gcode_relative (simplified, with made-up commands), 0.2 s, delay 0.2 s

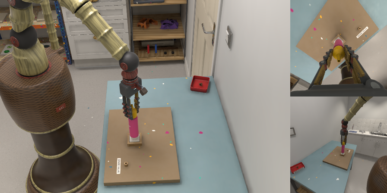R 623 118 228, 0 -1 -100, -3 -100 1, 39. Base. Camera 1429 -667 1275, -52 56 -65, 76 65 -4

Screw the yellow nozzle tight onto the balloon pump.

G91 G1 X-0.3 Y-0.2 Z0.0 A0.0 B0.0 C0.0 S27.9
